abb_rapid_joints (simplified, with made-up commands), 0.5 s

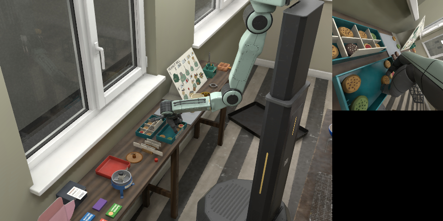R joints -35 6 75 -37 -97 84, 445 105 24, -25 -18 -95, 59 -81 0, 18, tips 19 30 149, 20 82 150, 8 53 82, -13 49 73. Torso joints 717. Camera -584 1530 1321, 51 -66 -55, -79 -61 -1
MoveAbsJ [-35.1,5.8,75.3,-37.5,-96.6,83.8], v10, fine, tool0;
g_MoveTo 18.5;
Set_thumb [19.3,30.0,148.7];
Set_index [20.1,82.3,150.4];
Set_middle [8.3,52.8,81.5];
Set_ring [-13.4,49.4,72.6];
Set_torso [717.2];

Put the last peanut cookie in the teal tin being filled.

g_MoveTo 24.8;
Set_thumb [19.2,25.1,148.7];
Set_index [19.1,87.5,150.4];
Set_middle [8.3,51.1,87.3];
Set_ring [-13.4,48.1,78.4];
